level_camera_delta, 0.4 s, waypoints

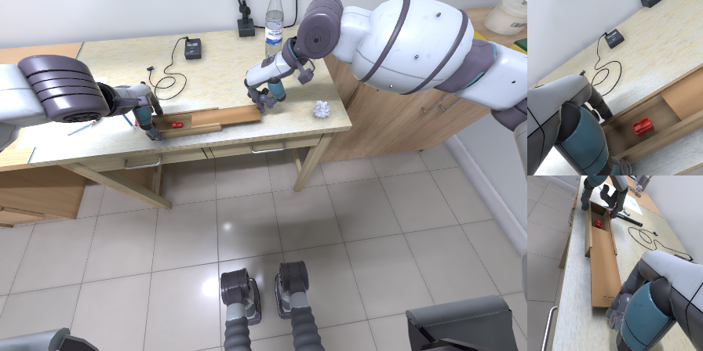R -3 424 426, 0 100 -1, -96 1 29, 0, tips 30 54 100, 26 58 153, 8 54 93. L -322 430 364, 0 100 1, 18 1 -98, 41, tips 20 -16 153, 22 -100 155, 8 -55 80. Camera 460, 0 91 41, 100 0 0

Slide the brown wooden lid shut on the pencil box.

R435500488500500500500t500501500i500503501m501499500 L502500500500500500485t504475497i503524496m500499499
